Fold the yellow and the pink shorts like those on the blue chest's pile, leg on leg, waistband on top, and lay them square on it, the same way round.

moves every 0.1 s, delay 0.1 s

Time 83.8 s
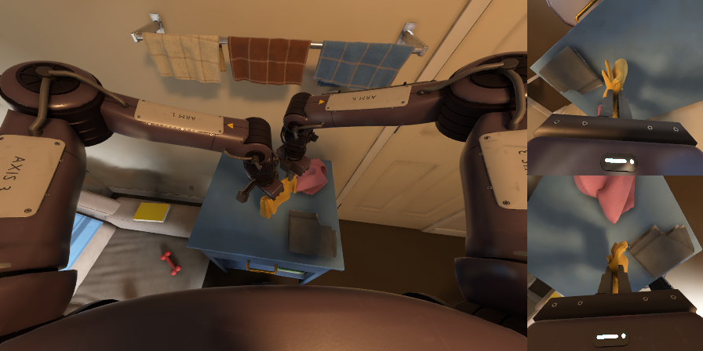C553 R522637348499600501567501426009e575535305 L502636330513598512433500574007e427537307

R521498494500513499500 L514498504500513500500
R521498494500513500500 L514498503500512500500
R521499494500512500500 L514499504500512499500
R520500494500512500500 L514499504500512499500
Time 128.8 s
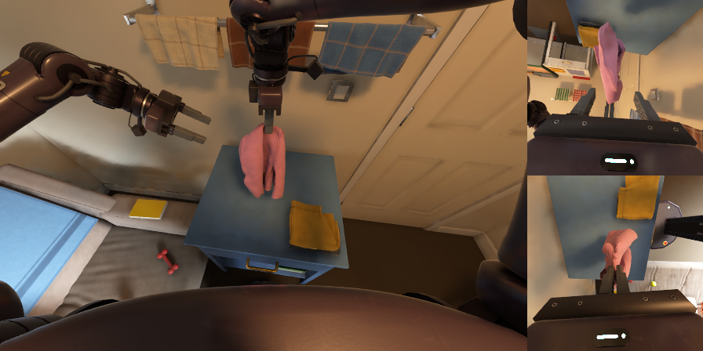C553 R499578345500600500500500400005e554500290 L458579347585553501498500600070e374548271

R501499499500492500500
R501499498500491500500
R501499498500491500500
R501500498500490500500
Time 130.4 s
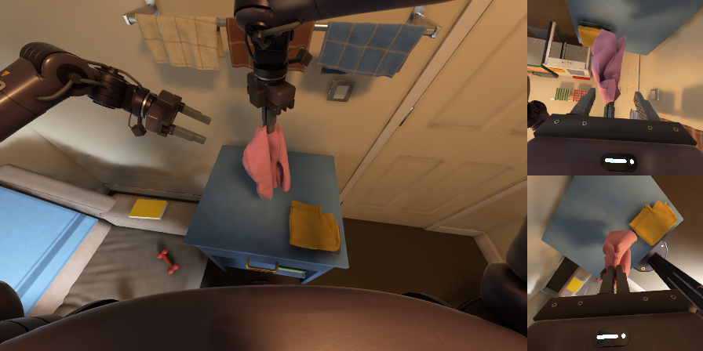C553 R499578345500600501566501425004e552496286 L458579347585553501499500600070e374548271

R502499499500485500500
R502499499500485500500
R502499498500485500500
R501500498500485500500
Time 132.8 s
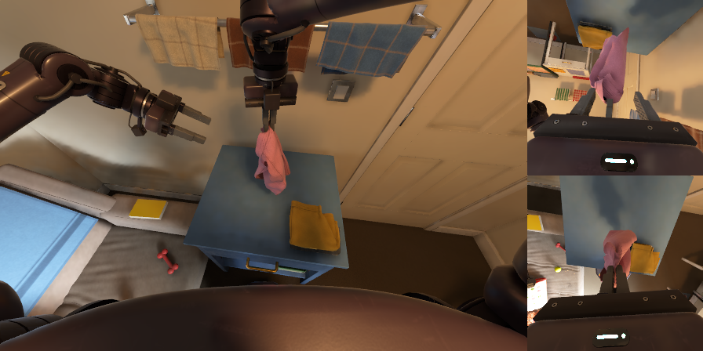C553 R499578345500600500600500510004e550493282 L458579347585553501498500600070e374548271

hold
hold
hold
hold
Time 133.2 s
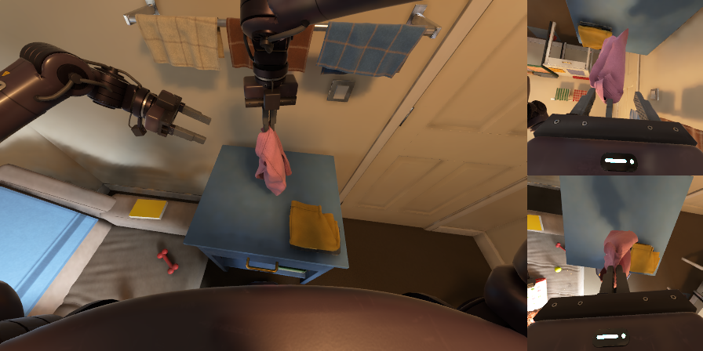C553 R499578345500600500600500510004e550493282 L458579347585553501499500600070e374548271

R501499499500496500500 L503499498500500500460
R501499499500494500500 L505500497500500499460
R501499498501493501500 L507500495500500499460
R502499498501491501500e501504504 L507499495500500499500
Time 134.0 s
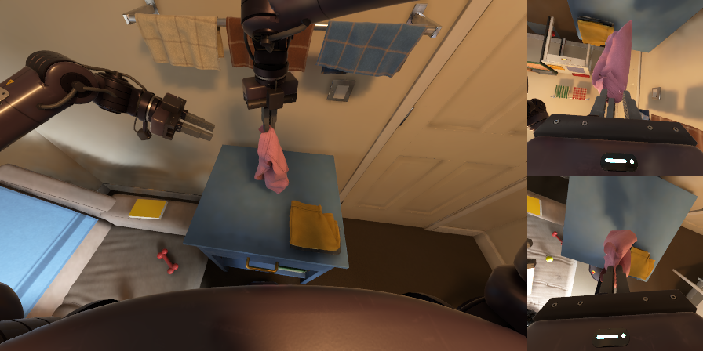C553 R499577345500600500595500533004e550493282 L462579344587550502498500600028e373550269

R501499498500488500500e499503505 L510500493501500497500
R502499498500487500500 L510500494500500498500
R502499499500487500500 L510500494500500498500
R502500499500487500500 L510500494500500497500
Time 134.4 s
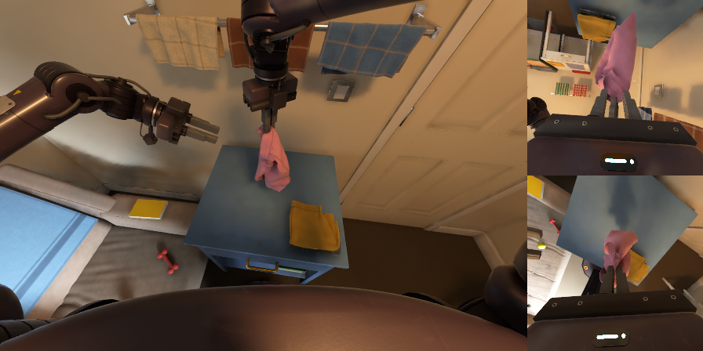C553 R499578345500600500586500550004e550493282 L466580342589546502498500600028e373552268

R501499499500487500500e498502502 L510500493500500497500
R501499498500486500500 L510500493500500498500
R501499498500486501500e500504505 L510500493500500498500
R501499498500487501500 L511501493500500497500
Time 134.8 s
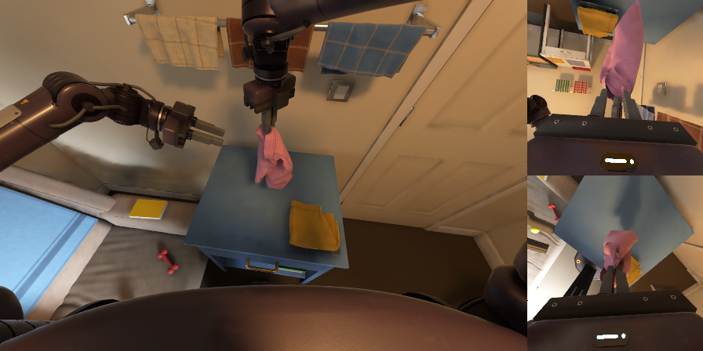C553 R499578345500600500574500567004e550493283 L470580340590543502498500600028e372554267

R502499499500487500500 L511501494500500497500
R501499499500487500500 L510500494501500498500
R500499499501488500500e498502503 L508499494501500498500
R501499498501488500500 L508500494500500497500
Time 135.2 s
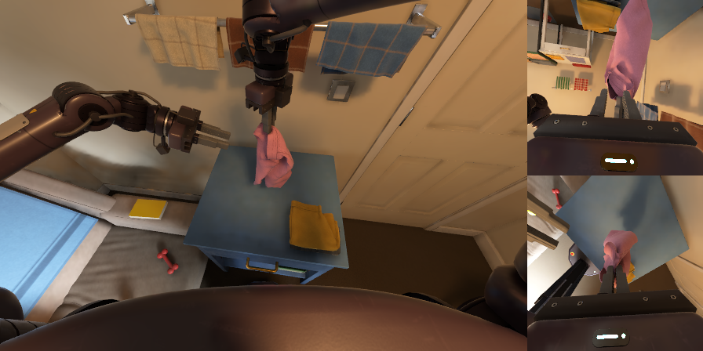C553 R499578345500600500560500580004e550493283 L474581338592540502498500600028e372555266

R502499498500489500500 L509500494
R502499499500490500500 L509500494500500498500
R501499499500490500500e498504504 L508500495
R501500498500491500500 L506500495500500498500
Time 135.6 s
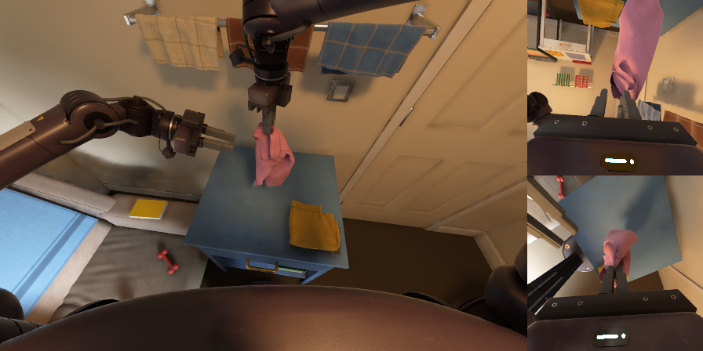C553 R499577345500600500546500589004e550493283 L477581336593537502498500600028e372557266

R501500499500492500500 L506500496
R502499499500493500500e499503504 L506500496500500499500
hold
hold
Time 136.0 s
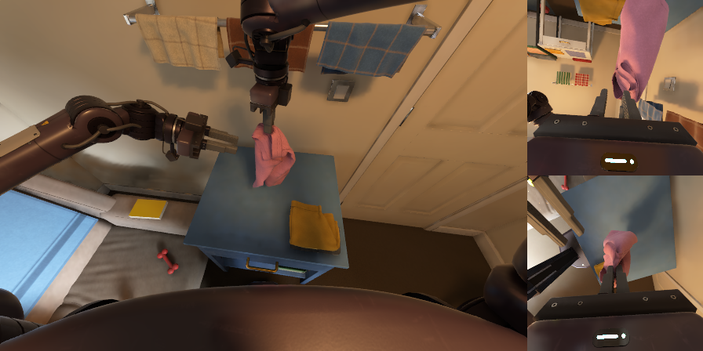C553 R499578345500600500537500593004e551494283 L479581335594535502498500600028e372557266

R501499498
hold
hold
hold
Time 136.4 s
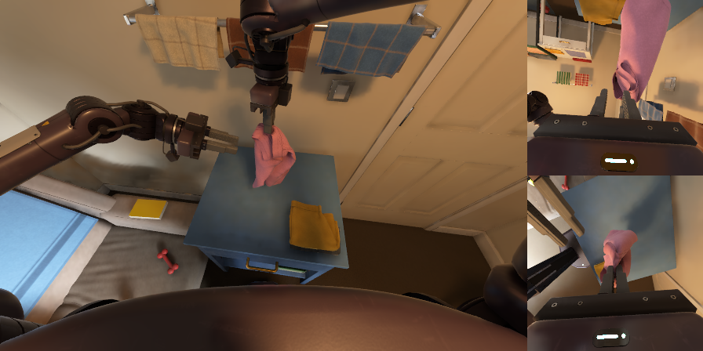C553 R499578345500600500537500593004e550494283 L479581335594535502498500600028e372557266

hold
hold
hold
hold
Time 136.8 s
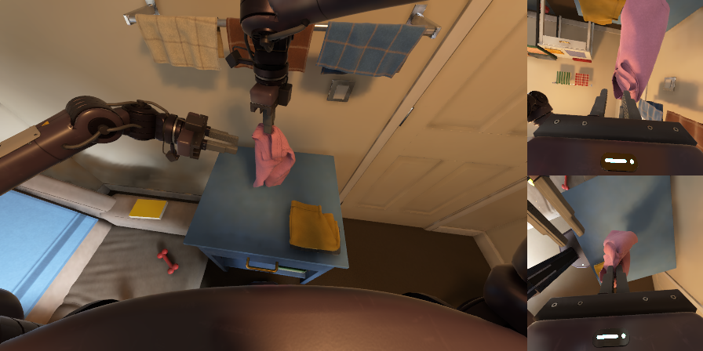C553 R499578345500600500537500593004e550494283 L479581335594535502498500600028e372557266

hold
hold
hold
hold
hold
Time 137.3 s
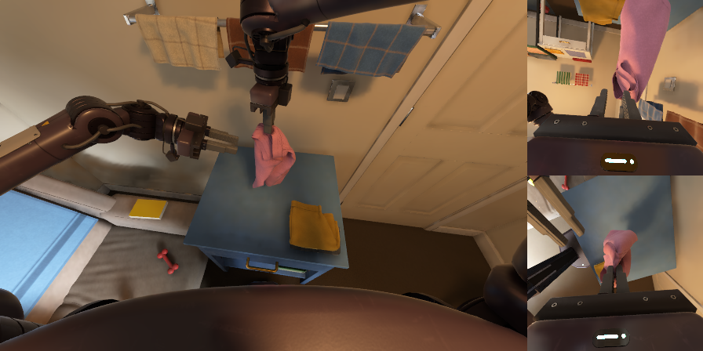C553 R499578345500600500537500593004e550494283 L479581335594535502498500600028e372557266

hold
hold
hold
hold
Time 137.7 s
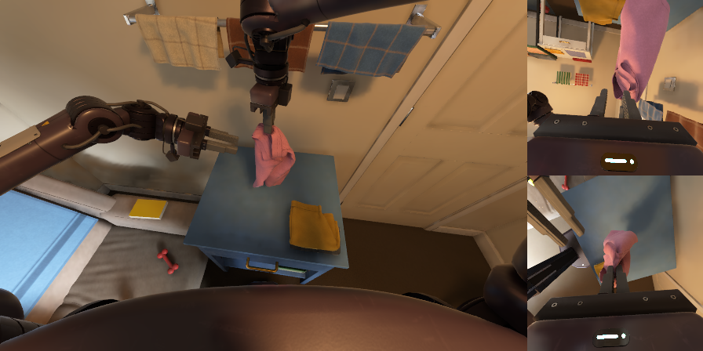C553 R499578345500600500537500593004e550494283 L479581335594535502498500600028e372557266

hold
hold
hold
hold
hold
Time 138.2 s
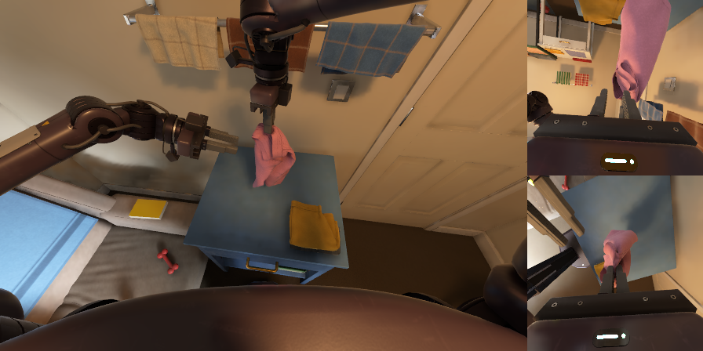C553 R499578345500600500537500593004e550494283 L479581335594535502498500600028e372557266

hold
L506500498500500500491
L511500498
L515501498
L516501498
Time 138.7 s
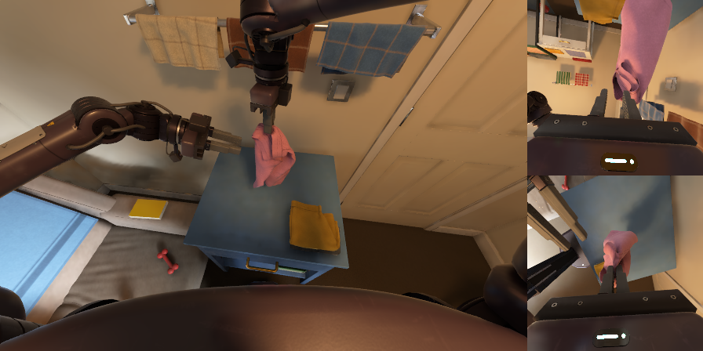C553 R499578345500600500537500593004e550494283 L484582335594535502498500600020e373558268

L517501497e505500510
L518501497501500500500e506501510
L519501497e507503512
L519502497e507502512
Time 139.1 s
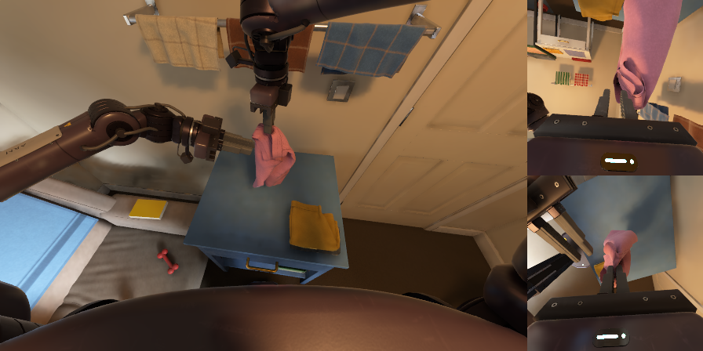C553 R499578345500600500538500593004e550494284 L490583334594535502498500600019e375559272

L518502498
L518502499
L518502499
L517503499
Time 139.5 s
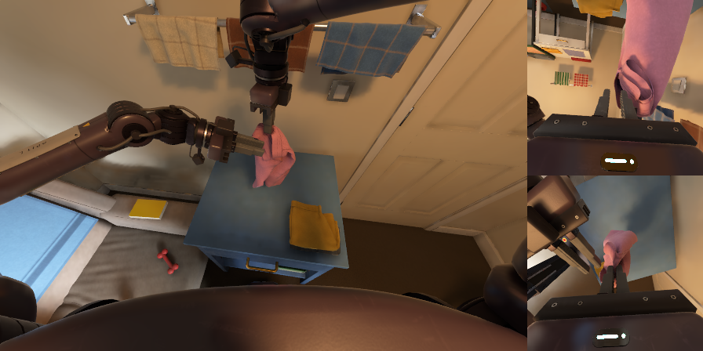C553 R499578345500600500537500593004e550494283 L498584334594535502498500600019e378560276

L516502499
L515502498
L514502498
L512503499500500500500
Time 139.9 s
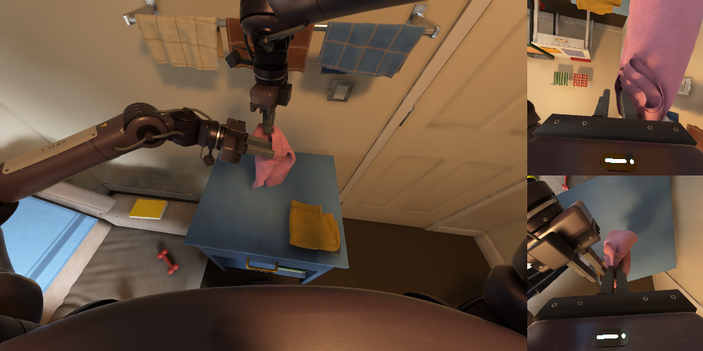C553 R499578345500600500537500593004e550494283 L504585334594535502498500600019e381561280

L511503499
L510502499
L509501499
L507501499
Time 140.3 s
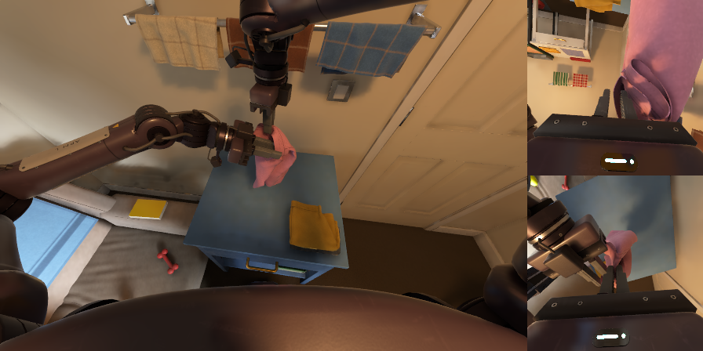C553 R499578345500600500537500593004e550494283 L508587334594534502498500600019e383562283

L504501499
L502500498
hold
hold
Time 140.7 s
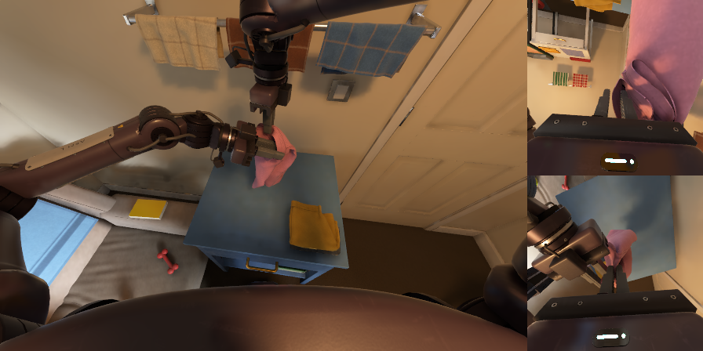C553 R499578345500600500537500593004e550494283 L509587334594534502498500600019e384563283

L501499499
hold
hold
hold
hold
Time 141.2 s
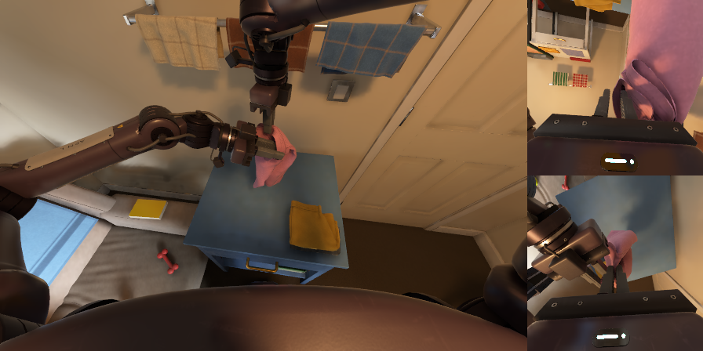C553 R499578345500600500537500593004e550494283 L509587334594534502498500600019e384563283

L503498499
L504497499
L505496498
L505496498
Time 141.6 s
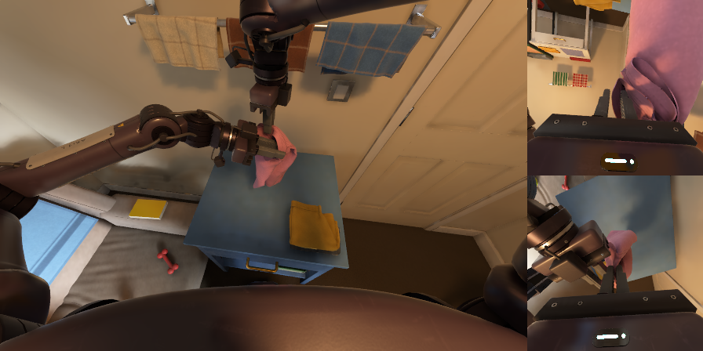C553 R499578345500600500537500593004e550494283 L510586334594534502498500600019e384562284

hold
hold
hold
hold
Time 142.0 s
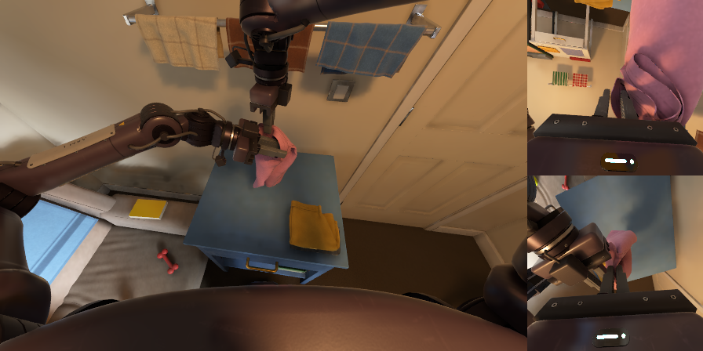C553 R499578345500600500537500593004e550494283 L510585334594534502498500600019e384562284

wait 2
L501500499500500500491
L501500499500500500491
L501499498500500500491
hold
L501499499500500500494
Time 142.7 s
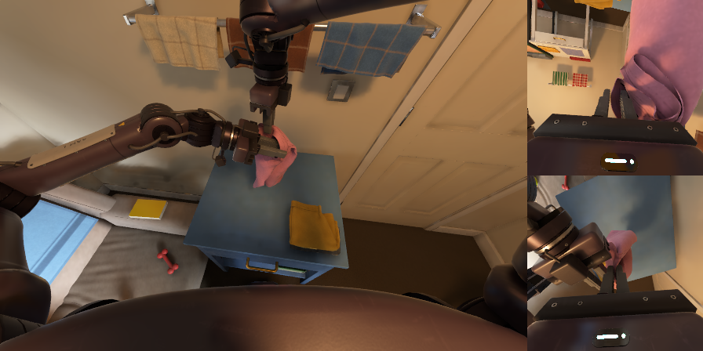C553 R499578345500600500537500593004e550494283 L510585334594534502498500600009e384562284

L501500499500500500495
hold
hold
hold
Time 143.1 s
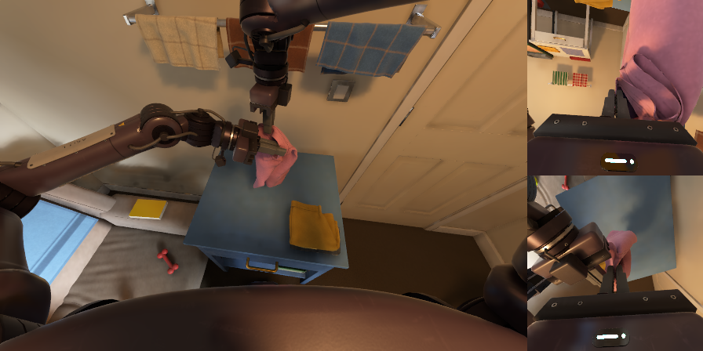C553 R499578345500600500537500593004e550494283 L510586334594534502498500600002e384563284

hold
hold
hold
hold
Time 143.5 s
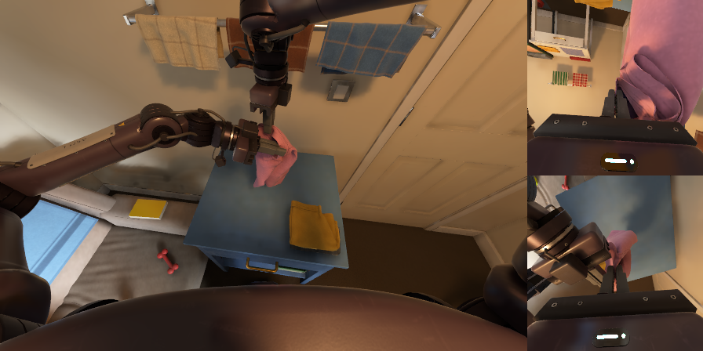C553 R499578345500600500537500593004e550494283 L510586334594534502498500600002e384563284

hold
hold
hold
hold
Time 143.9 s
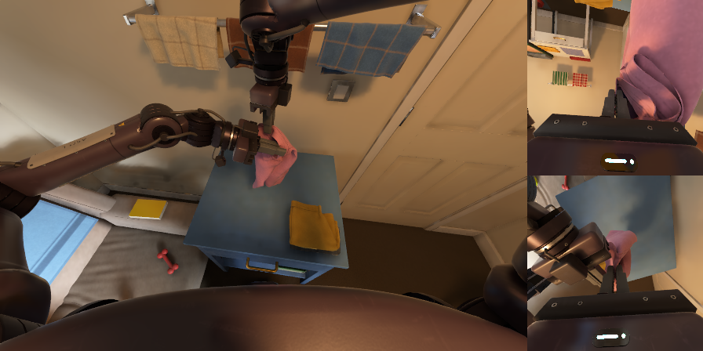C553 R499578345500600500537500593004e550494283 L510586334594534502498500600002e384563284

hold
hold
hold
hold
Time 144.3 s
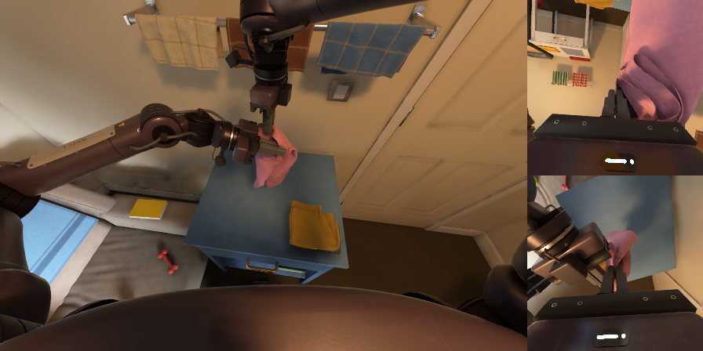C553 R499578345500600500537500593004e550494283 L510586334594534502498500600002e384563284

hold
hold
hold
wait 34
R497495498 L498495498
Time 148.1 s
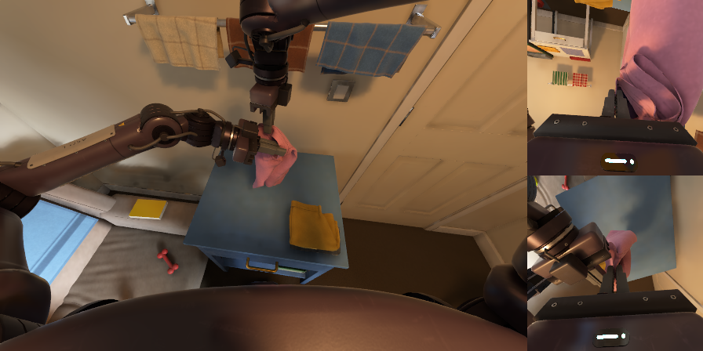C553 R499578345500600500537500593004e550494283 L510586334594534502498500600002e384563284

R493491497 L494491497
R490488497 L490488497
R488487496 L488487497
R487485496 L487485497
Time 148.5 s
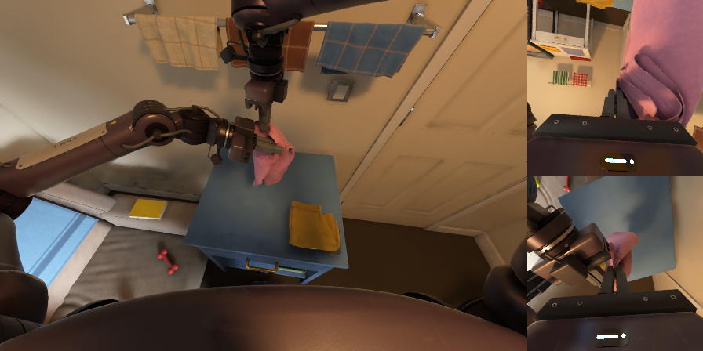C553 R495574345500600500538500593004e546493282 L506582333594534502498500600002e382561281

R487484497 L486485497
R486484497 L486484496e492489491
R486484496 L486483496e492490492
R486484496 L486483496
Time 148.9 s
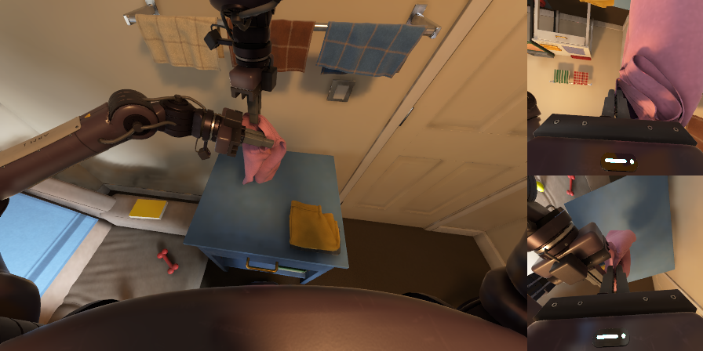C553 R489567344500600500537500593004e540492279 L500575332594534502498500600002e378557277

R486484497 L487485496
R487485497 L488485497
R489486497 L489486497
R491488497 L490488497
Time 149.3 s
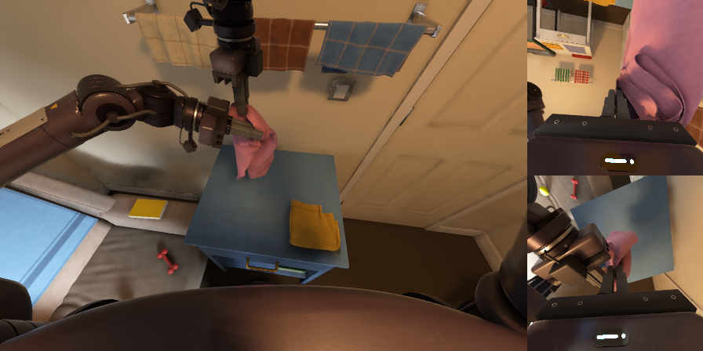C553 R482560343500600500537500593004e533492277 L494568332594534502498500600002e375554273

R493490497 L493491498
R497494498 L497494498
R500498498
hold
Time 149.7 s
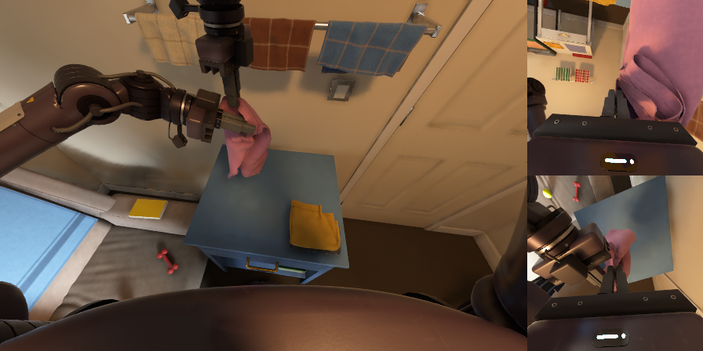C553 R479557342500600500537500593004e531492275 L491565331594534502498500600002e374554271

L502500499
hold
hold
hold
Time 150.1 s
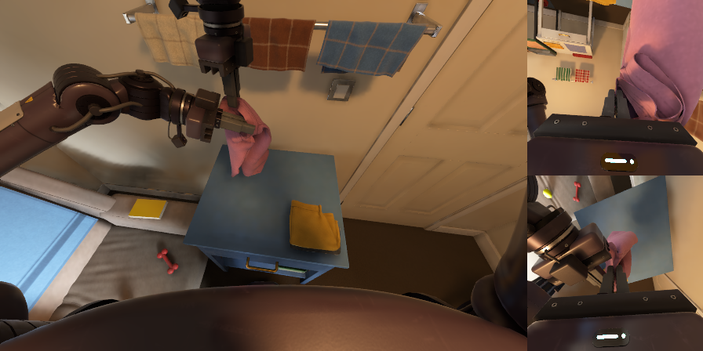C553 R479557342500600500537500593004e530492275 L491565331594534502498500600002e374554271

hold
hold
hold
hold
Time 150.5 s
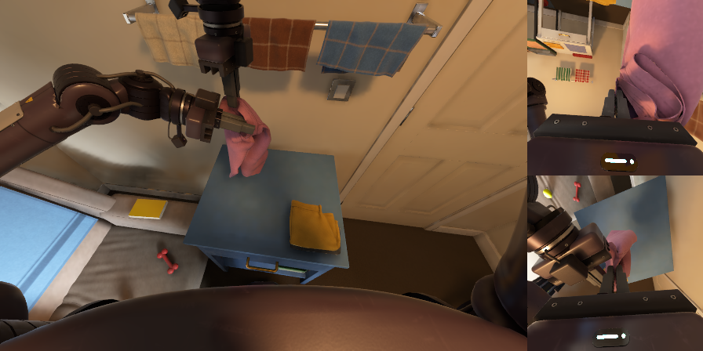C553 R479557342500600500537500593004e531492275 L491565331594534502498500600002e374554271

hold
hold
hold
hold
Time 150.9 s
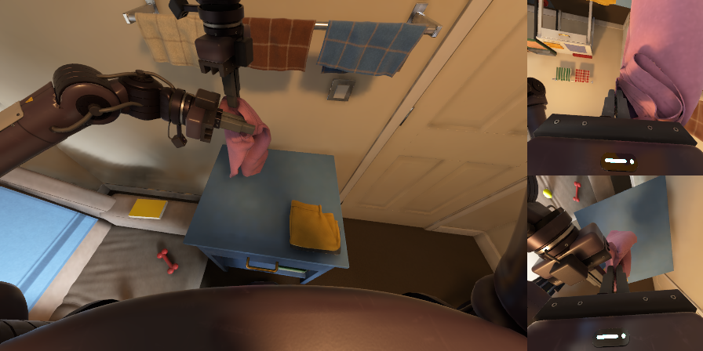C553 R479557342500600500537500593004e531492275 L491565331594534502498500600002e374554271

hold
hold
hold
hold
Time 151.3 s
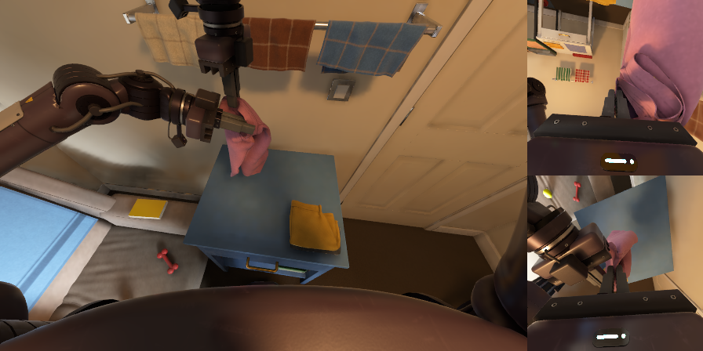C553 R479557342500600500537500593004e531492275 L491565331594534502498500600002e374554271

hold
hold
hold
hold
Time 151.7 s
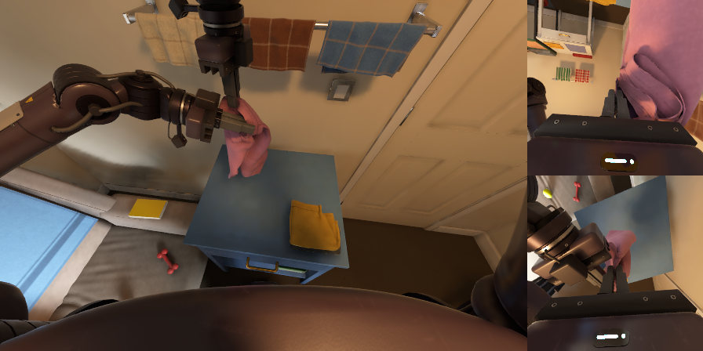C553 R479557342500600500537500593004e531492275 L491565331594534502498500600002e374554271

hold
hold
hold
hold
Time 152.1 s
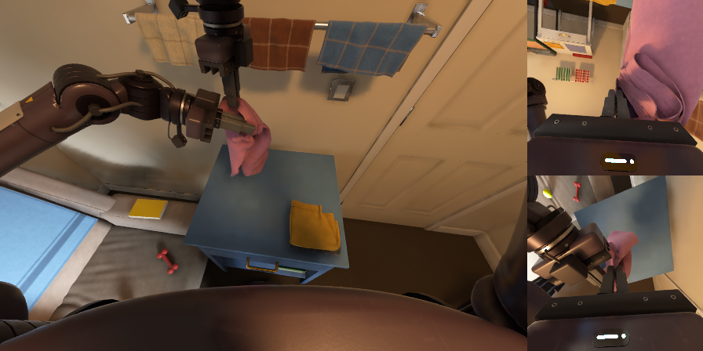C553 R479557342500600500537500593004e531492275 L491565331594534502498500600002e374554271

hold
hold
hold
hold
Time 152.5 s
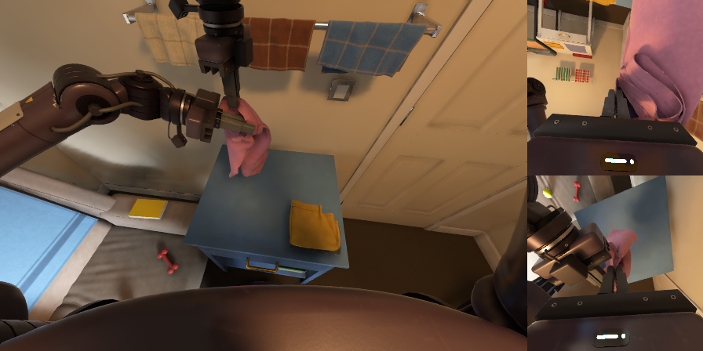C553 R479557342500600500537500593004e531492275 L491565331594534502498500600002e374554271

hold
hold
hold
hold
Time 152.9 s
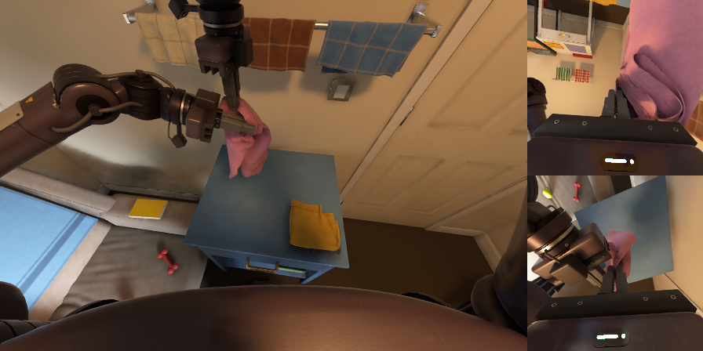C553 R479557342500600500537500593004e531492275 L491565331594534502498500600002e374554271

hold
hold
hold
hold
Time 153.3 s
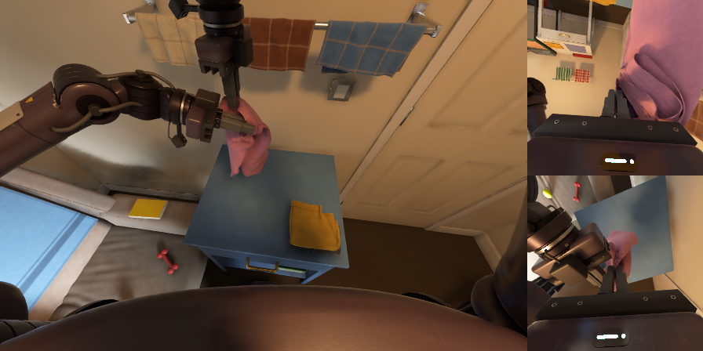C553 R479557342500600500537500593004e531492275 L491565331594534502498500600002e374554271

hold
hold
hold
hold
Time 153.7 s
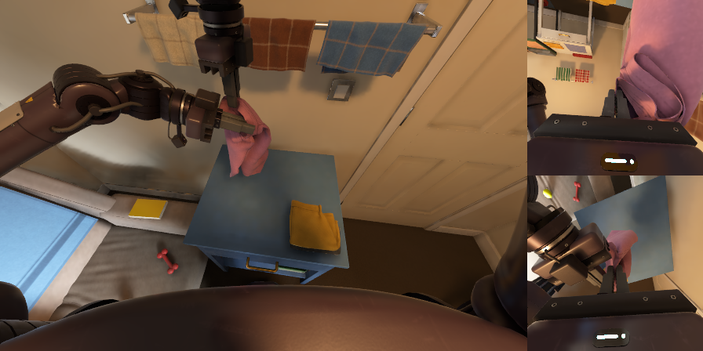C553 R479557342500600500537500593004e531492275 L491565331594534502498500600002e374554271

hold
hold
hold
hold
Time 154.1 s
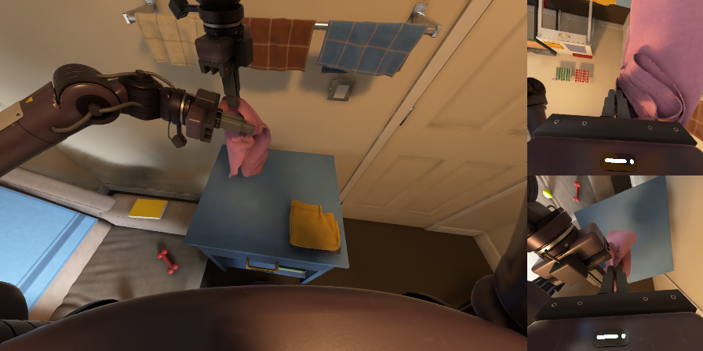C553 R479557342500600500537500593004e531492275 L491565331594534502498500600002e374554271

hold
hold
hold
hold
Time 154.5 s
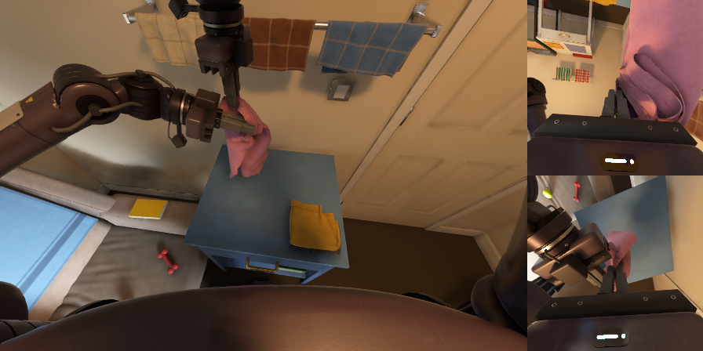C553 R479557342500600500537500593004e531492275 L491565331594534502498500600002e374554271

R501499499500500500518
hold
hold
R502500498
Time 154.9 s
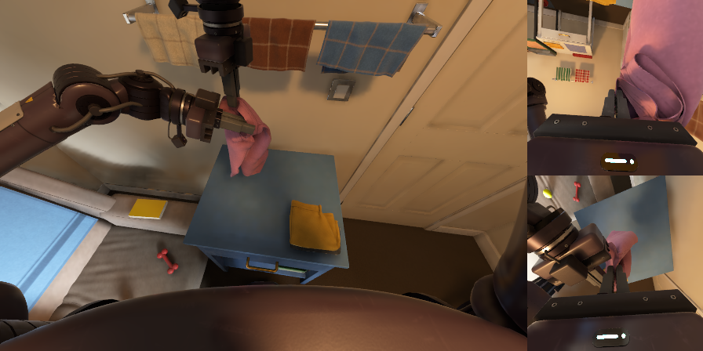C553 R479557342500600500538500593014e530492275 L491565331594534502498500600002e374554271

hold
hold
hold
hold
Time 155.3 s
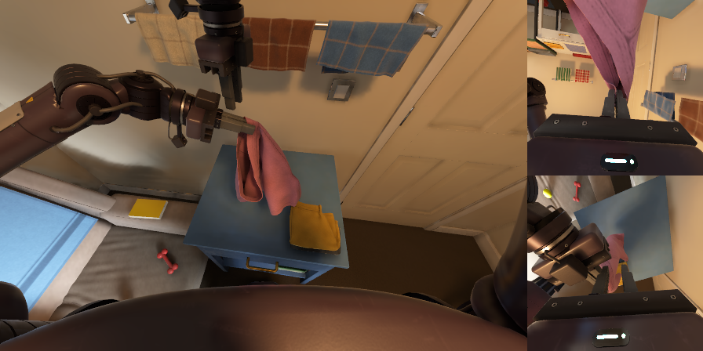C553 R479557342500600500537500593022e530492275 L491565331594534502498500600002e374554271

hold
R505495500
R510491502
R513488503
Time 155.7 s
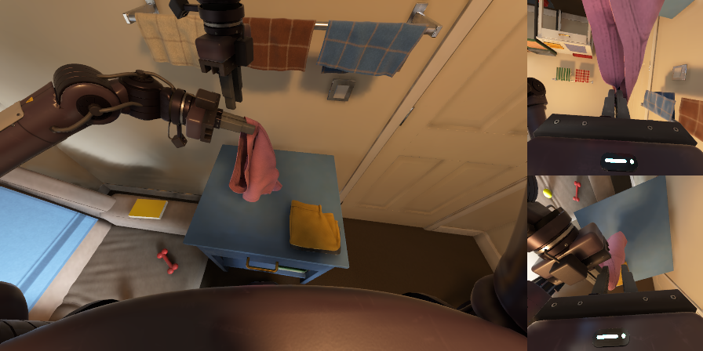C553 R480556343500600500537500593022e531491275 L491565331594534502498500600002e374554271

R514487503
R513487502
R512489502
R508493501
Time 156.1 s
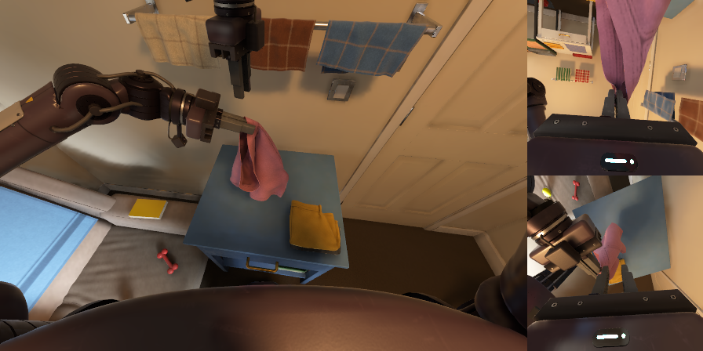C553 R485551345500600500537500593022e531490273 L491565331594534502498500600002e374554271

hold
hold
hold
hold
